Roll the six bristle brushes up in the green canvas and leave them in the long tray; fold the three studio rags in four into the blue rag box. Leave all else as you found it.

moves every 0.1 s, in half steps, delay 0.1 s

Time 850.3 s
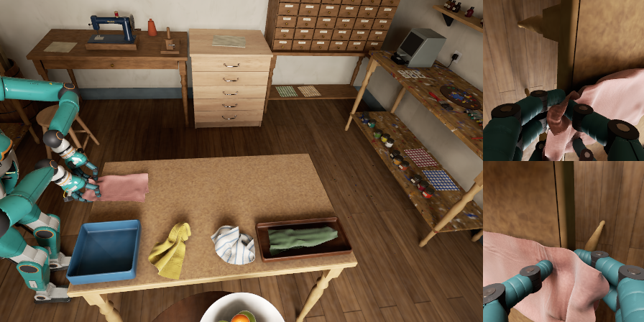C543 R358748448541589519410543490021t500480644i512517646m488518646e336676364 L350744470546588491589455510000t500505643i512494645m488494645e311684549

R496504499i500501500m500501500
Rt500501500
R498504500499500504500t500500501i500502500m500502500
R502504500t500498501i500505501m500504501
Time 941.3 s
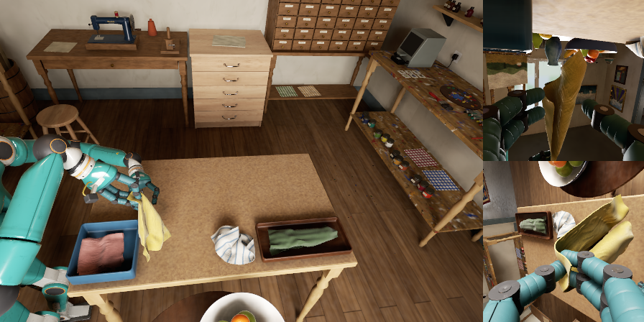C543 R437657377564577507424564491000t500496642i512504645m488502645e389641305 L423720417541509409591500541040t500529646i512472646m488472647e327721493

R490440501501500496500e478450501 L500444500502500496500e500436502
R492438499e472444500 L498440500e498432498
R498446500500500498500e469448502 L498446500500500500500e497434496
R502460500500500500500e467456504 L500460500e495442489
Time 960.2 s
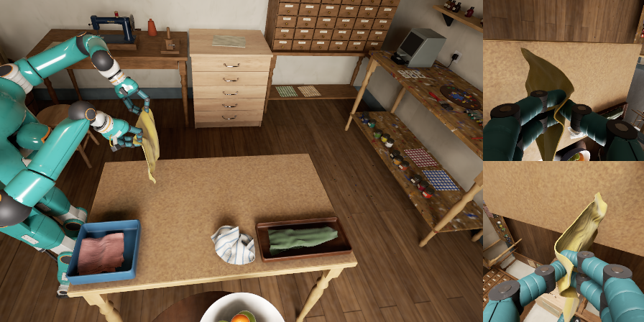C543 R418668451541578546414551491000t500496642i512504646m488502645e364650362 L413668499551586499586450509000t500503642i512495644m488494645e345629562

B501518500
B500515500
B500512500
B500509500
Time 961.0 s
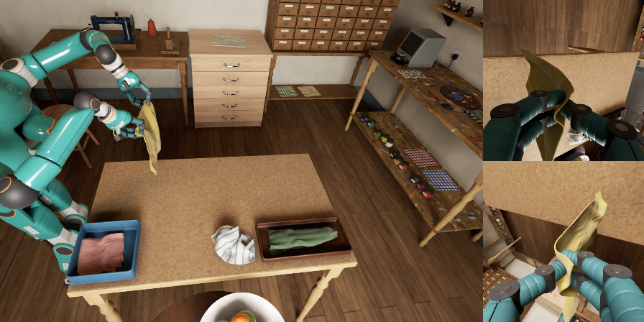C543 R417668463541578546414551491000t500496642i512504646m488502645e363650373 L412668510551586499586450509000t500503642i512495644m488494645e344629574

hold
E500509
E500529
E500550
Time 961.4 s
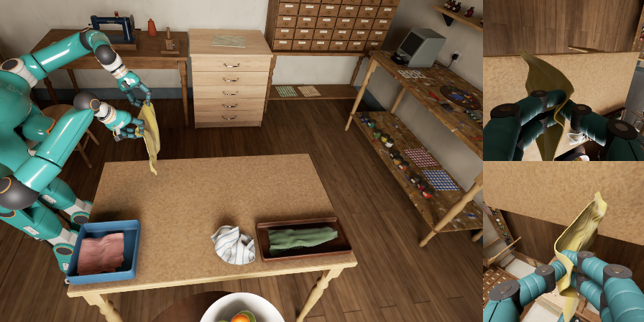C543 R417668462541578546414551491000t500496642i512504646m488502645e363650373 L412668510551586499586450509000t500503642i512495644m488494645e344629573

E500557
E500543
hold
hold
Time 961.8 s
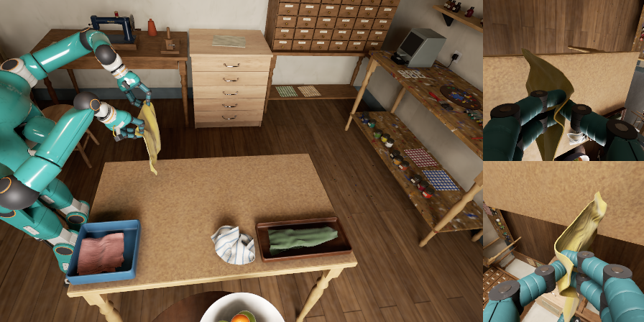C543 R417668462541578546414551491000t500496642i512504646m488502645e363650373 L412668510551586499586450509000t500503642i512495644m488494645e344629573

hold
hold
hold
hold
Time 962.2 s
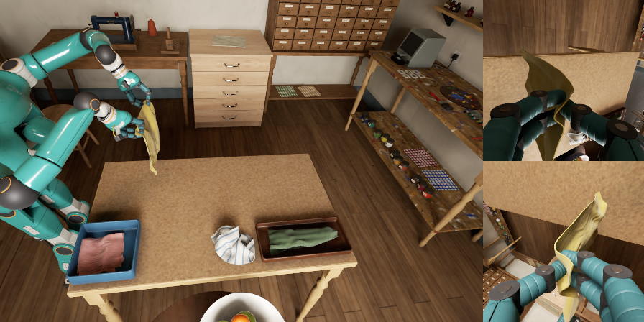C543 R417668462541578546414551491000t500496642i512504646m488502645e363650373 L412668510551586499586450509000t500503642i512495644m488494645e344629573

hold
hold
R496510498 L496510498
R493520495498500502500 L492520497
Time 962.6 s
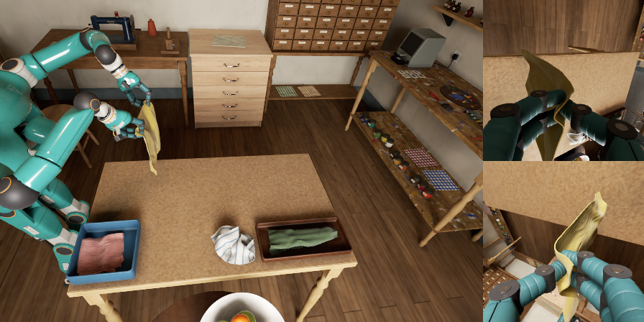C543 R417668462541578546414551491000t500496642i512504646m488502645e363650373 L412668510551586499586449509000t500503642i512495644m488494645e344629573

R491528493496502501500 L490528497500500502500
R489532493 L489530494
R489534493498500502500 L487534494500500502500
R487534492496500501500 L487536494
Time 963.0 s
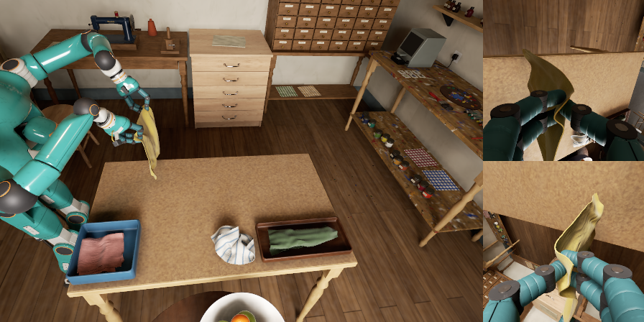C543 R415675461541580544414550491000t500496642i512504646m488502645e362652371 L410675509550587499586450509000t500503642i512495644m488494645e344631574

R489534494496502501500 L486534496500500502500
R488534496 L488532496
R490528497500500502500 L490528497500500502500
R490526499 L490526497
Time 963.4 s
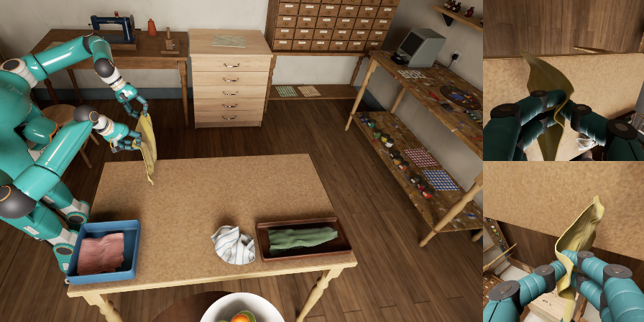C543 R413682460541581542413549490000t500496642i512504646m488502645e361655369 L407682508549587499587451509000t500503642i512495644m488494645e344635575

R490524499499500504500 L490524499499500504500
R490524499 L492524499
R492524499500500502500 L492524499
R492522499500500502500 L490522499500500502500
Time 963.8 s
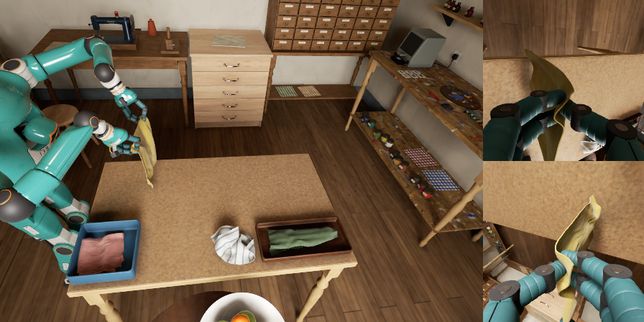C543 R410688459539582542412547490000t500496642i512504646m488502645e360658368 L405688507547588499588453510000t500503642i512495644m488494645e345638576

R490518499499500504500 L490520499499500504500
R488518498 L488518498
R484518498 L486516498500500502500
R482516498500500502500 L482514498
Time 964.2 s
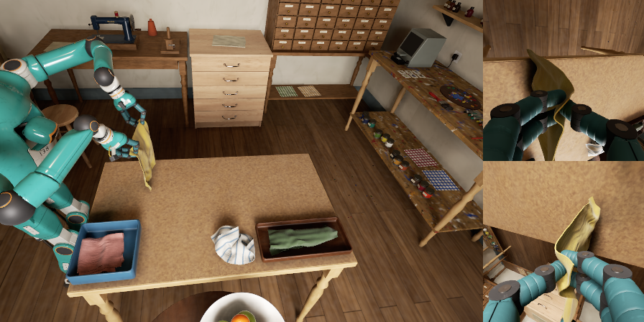C543 R408692459538583542411545490000t500496642i512504646m488502645e359659367 L403692507546589498589455510000t500503642i512495644m488494645e345639576

R478514497 L478514497500500502500
R476514497 L476514499
R474514495500500502500 L474514499500500502500
R474514497 L474514497500500502500
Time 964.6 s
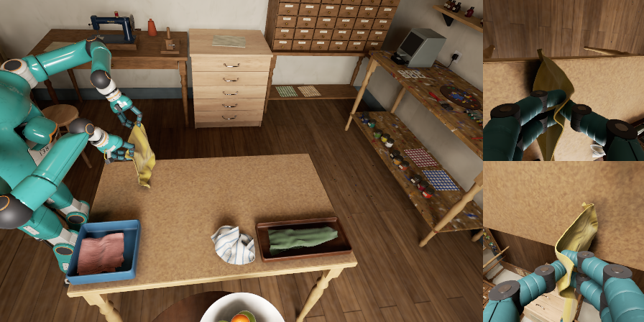C543 R403695459537583542411545490000t500496642i512504646m488502645e358661365 L398695507545589498589455510000t500503642i512495644m488494645e344641578

R474516497500500502500 L474516495500500502500e498498504
R474522497499500504500 L474520497499500504500
R472524496499500504500 L472524496499500504500
R472526496499500504500 L472528496499500504500
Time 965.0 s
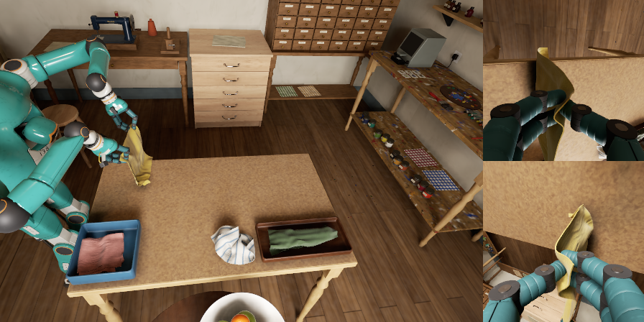C543 R398699458535584542410543490000t500496642i512504646m488502645e356662363 L392698506543590498590457510000t500503642i512495644m488494645e344641578

R472528494499500506500 L472528496499500506500
R472528496499500506500 L472528496499500506500
R472528496499500506500 L472528494499500506500
R472528496499500506500 L472528496499500506500
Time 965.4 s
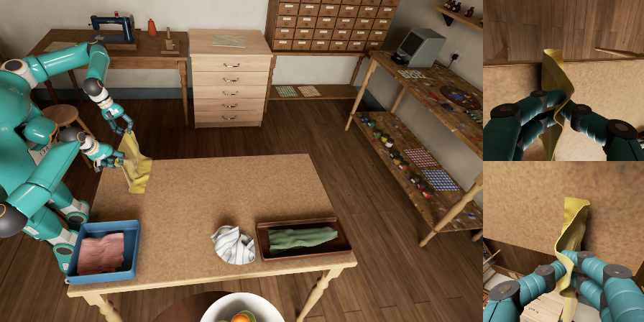C543 R391705457532585541409539490000t500496642i512504646m488502645e354665361 L386705505540592497591461510000t500503642i512495644m488494645e344644579

R472526496499500506500 L470528496499500506500
R470526496499500506500 L470526496499500506500
R468526496499498508500 L470526496499500508500
R468528496499500508500e493506493 L468528496499500508500
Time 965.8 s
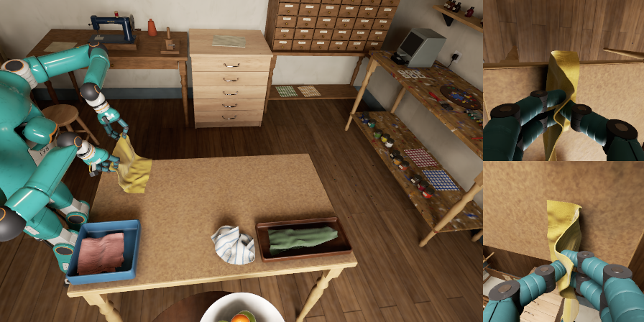C543 R385710457528587541407535490000t500496642i512504646m488502645e353668360 L380710505536593497593465510000t500503642i512495644m488494645e344647580

R468528496499500508500 L466528496499500508500
R468526496499500508500 L468526496499500508500
R468528496499500508500 L470526496499500508500
R470526496499500506500 L472526496499500506500
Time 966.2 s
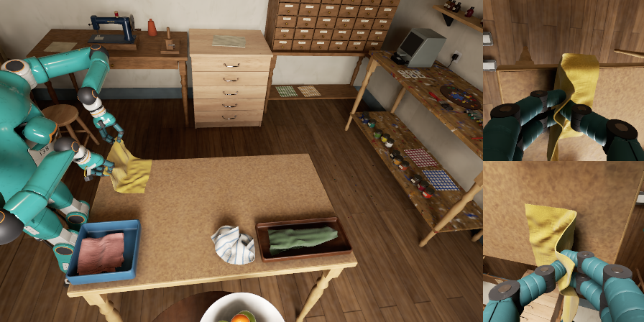C543 R377717456523589540405529489000t500496642i512504646m488502645e351670359 L372717504530595496595471511000t500503642i512495644m488494645e344651580

R474522497499500506500 L472524496499500506500
R476518497499500506500 L474520497499500506500e502504496
R480514497499500506500 L482514498499500506500e502502496
R486512498 L486510498
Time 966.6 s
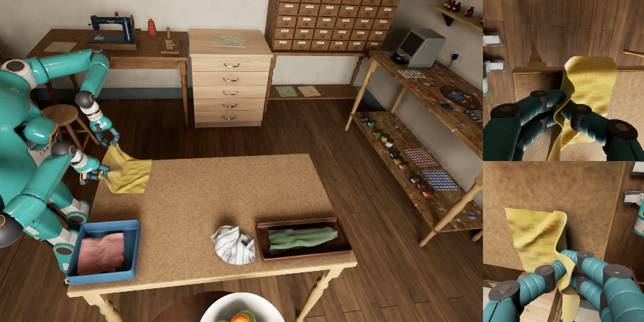C543 R372721455519590540404525489000t500496642i512504646m488502645e350673358 L366721503526597496596475511000t500504642i512495644m488494645e344653580

R492508499 L492506499
L498502500
hold
hold
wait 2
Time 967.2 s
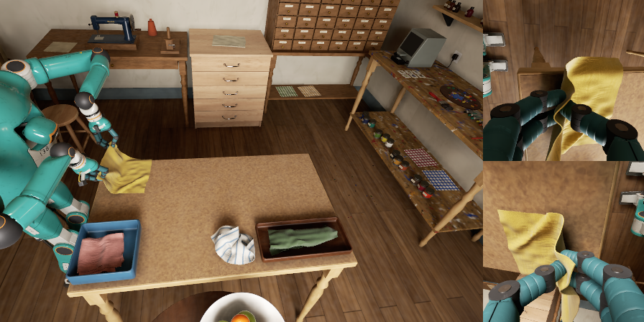C543 R371723455518590540404524489000t500496642i512504646m488502645e349673358 L365722503525597495596476511000t500504642i512495644m488494645e344654580

R504500501499500508500 L502502500501500508500
R506502501498500516500 L506502501498500516500
R510502503499500520500 L510500503497500520500
R510500503499500522500 L509500505497500522500
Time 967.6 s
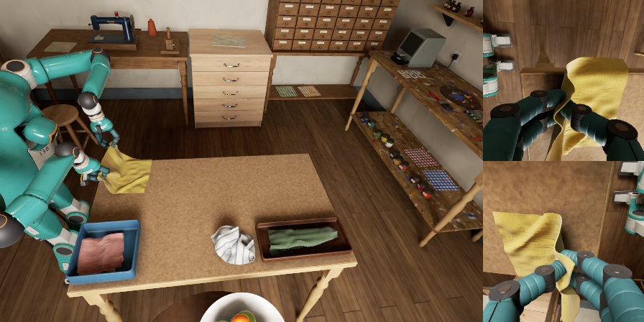C543 R371723455511591539402517489000t500496642i512504646m488502645e350673359 L366723503518598495598483511000t500504642i512495644m488494645e344654579

R510500503497500524500 L510500501497500524500
R510500503497500524500 L508502501495500524500
R508502503497500520500 L508502503497500520500
R506500503496500514500 L506502503498500514500
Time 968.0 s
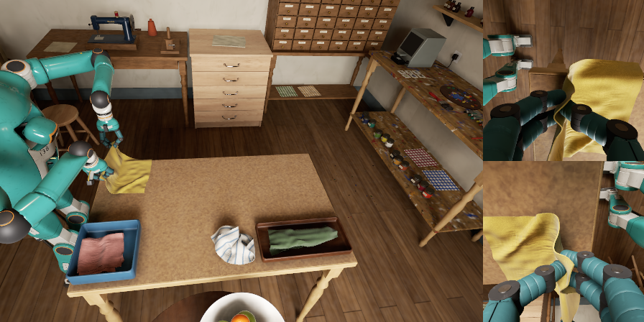C543 R373723456496592538401500489000t500496643i512504646m488502645e353673362 L367723504500600493599500512000t500504642i512495644m488494645e345654579

L504500501499500508500
R500502500500500502500
R500502498 L500500500
hold
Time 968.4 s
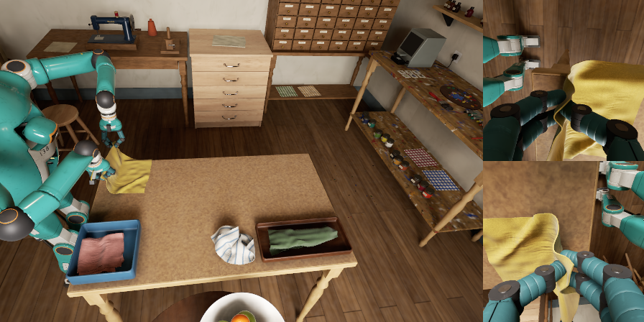C543 R373723456491593537401495489000t500496643i512504646m488502645e354673364 L368723504495600492599506512000t500504642i512495644m488494645e345655578

hold
B501500500
B509500500
R500500500 B519500501
B522500501
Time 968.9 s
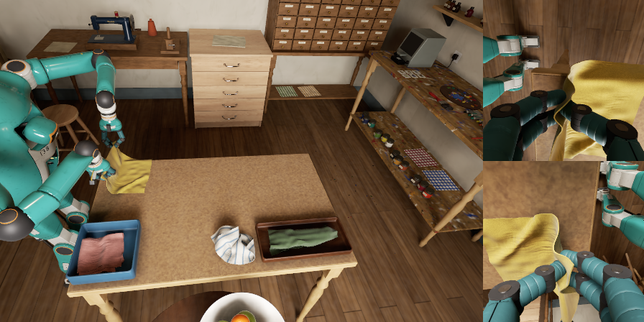C543 R374723456491593537401495489000t500496643i512504646m488502645e356673364 L368723504496600493599505511000t500504642i512495644m488494645e346655578

B514500500
hold
hold
hold
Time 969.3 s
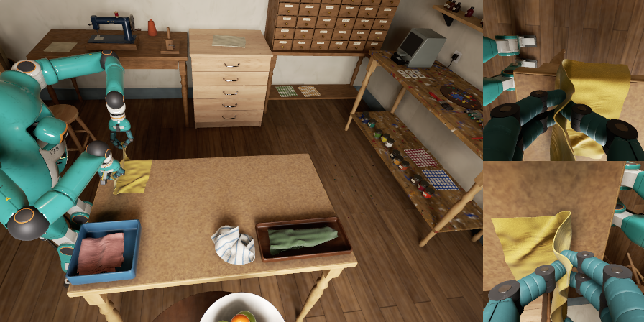C543 R382724457491593537401494489000t500496643i512504646m488502645e362673365 L377724505495600492599506512000t500504642i512495644m488494645e353655579

hold
hold
hold
hold
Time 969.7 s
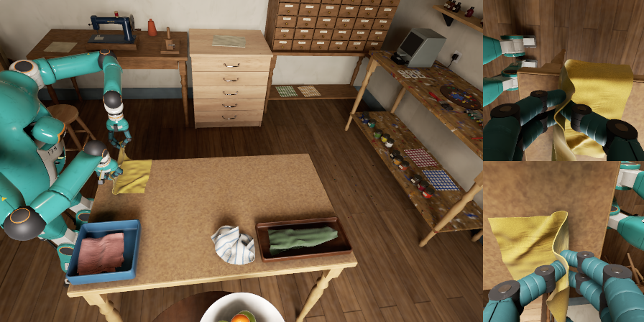C543 R381723457491593537401495489000t500496643i512504646m488502645e362673364 L375723505495600493599506512000t500504642i512495644m488494645e352655579

hold
hold
hold
hold
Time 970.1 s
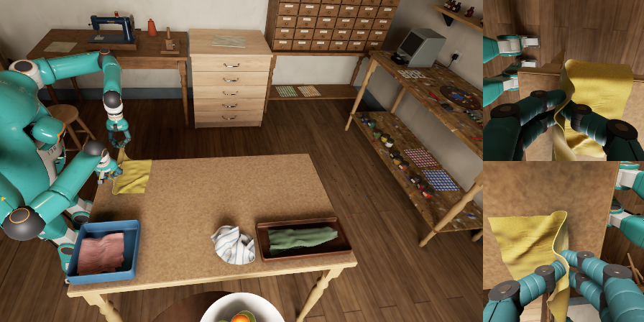C543 R380723457491593537401495489000t500496643i512504646m488502645e362673364 L375723505496600493599505512000t500504642i512495644m488494645e352655579

R508504501497500506500 L510504501499500506500
R518510504494500511500 L520510505498500512500
R525514507494498517500 L527516508498500518500
R529514508493498519500 L533518508497500520500
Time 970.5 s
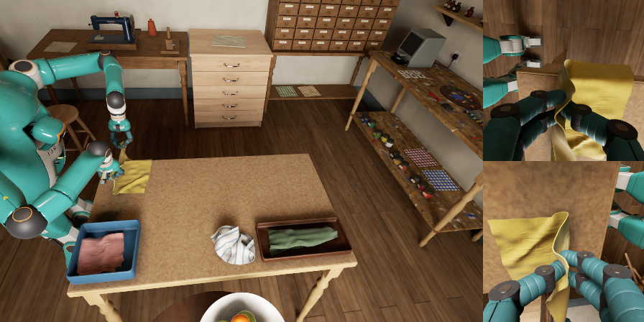C543 R383725457486593534401489489000t500496643i512504646m488501645e364674368 L378725505489599492599511512000t500504642i512495644m488494645e353657578

R533516508491498519500 L535518507495502520500
R533518508491500519500 L535520509495502520500
R531518508493500519500 L533522508497500520500
R527520508494500517500 L531522508498500518500
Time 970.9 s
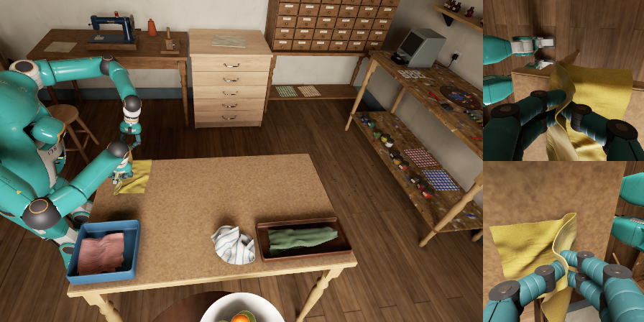C543 R388728459473592530404475489000t500495643i512504645m488501645e368676375 L384728507476597490596525510000t500504642i512495644m488495645e356660574

R526520505496500514500 L528520506498500514500
R526520505496500512500 L526520505498500512500
R528522506496500512500 L526522505498500512500
R525524507498500512500 L526526505498500512500
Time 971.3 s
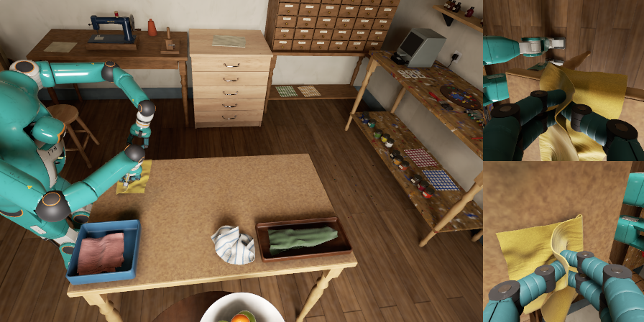C543 R394732460462589527407464490000t500495643i512504645m488501645e372678383 L390732508465593489593536510000t500504642i512495644m488495644e359665567

R525524507498500512500 L524526505498500512500
R524522505499500510500 L522524505500500512500
R522520505499500508500 L520522505501500510500
R520520505499500508500 L518520504499500508500
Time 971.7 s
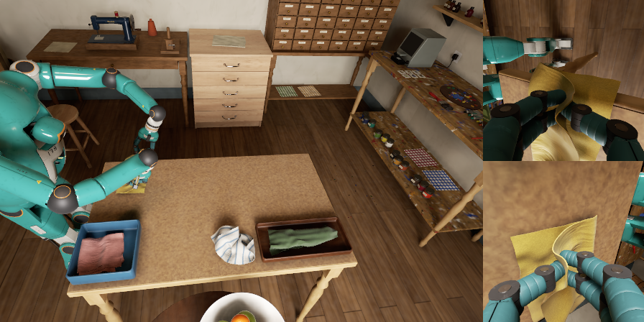C543 R399737461454585526411455490000t500495643i512504645m488501645e374680392 L395737509456589488589545510000t500504642i512495644m488495644e361669559

R516516504499500506500 L516516504499500506500
R512512504499500504500 L512512504499500504500
L506506501
hold
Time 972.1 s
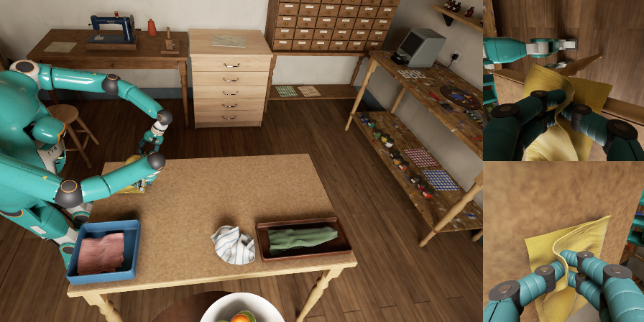C543 R402741462450583525414451490000t500495643i512504645m488501645e375681399 L398741510451586487586550510000t500504642i512495644m488495644e363672552

R500500498500500500500
hold
hold
hold
